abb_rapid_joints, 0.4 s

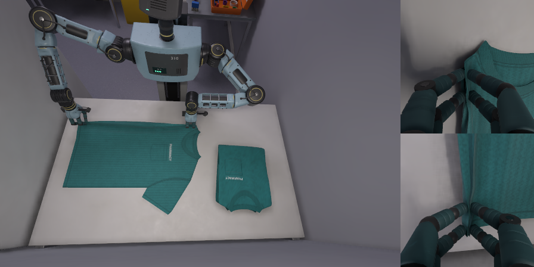R joints 14 120 -58 121 99 -36 8, 286 -489 37, 9 0 -100, 100 0 9, 1, tips 18 -6 131, 19 11 131, -19 10 130, -19 -9 129. L joints 71 50 -99 140 -122 85 93, 289 124 38, 10 0 -100, 100 0 10, 0, tips 18 6 130, 19 -10 131, -19 -8 132, -19 8 132. Torso joints 679. Base. Camera 832 81 1056, -43 9 -90, 2 100 9
T_ROB_R: MoveAbsJ [13.5,119.9,-57.7,120.6,99.2,-35.8,7.9], vmax, fine, tool0;
T_ROB_R: g_MoveTo 0.7;
T_ROB_R: Set_thumb [18.3,-5.9,130.8];
T_ROB_R: Set_index [18.6,11.0,131.3];
T_ROB_R: Set_middle [-18.6,9.8,130.2];
T_ROB_R: Set_ring [-18.6,-8.9,129.1];
T_ROB_L: MoveAbsJ [71.0,49.6,-99.4,140.4,-122.0,85.2,93.4], vmax, fine, tool0;
T_ROB_L: g_MoveTo 0.0;
T_ROB_L: Set_thumb [18.5,6.4,130.3];
T_ROB_L: Set_index [18.6,-9.8,131.0];
T_ROB_L: Set_middle [-18.6,-8.3,131.6];
T_ROB_L: Set_ring [-18.6,7.8,132.0];
Set_torso [678.9];
Set_base [0.0,0.0,0.0];

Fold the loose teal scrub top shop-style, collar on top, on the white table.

T_ROB_R: MoveAbsJ [13.2,121.7,-62.0,122.6,98.4,-32.5,7.2], vmax, fine, tool0;
T_ROB_R: g_MoveTo 0.0;
T_ROB_R: Set_thumb [18.4,21.7,112.2];
T_ROB_R: Set_index [18.6,-29.5,100.6];
T_ROB_R: Set_middle [-18.6,-27.4,102.9];
T_ROB_R: Set_ring [-18.6,25.6,103.7];
T_ROB_L: MoveAbsJ [68.5,49.8,-101.5,142.9,-124.9,85.3,96.1], vmax, fine, tool0;
T_ROB_L: Set_thumb [18.4,-21.0,112.4];
T_ROB_L: Set_index [18.6,30.6,100.2];
T_ROB_L: Set_middle [-18.6,32.6,98.6];
T_ROB_L: Set_ring [-18.6,-33.7,97.8];
Set_base [0.0,-0.1,0.0];
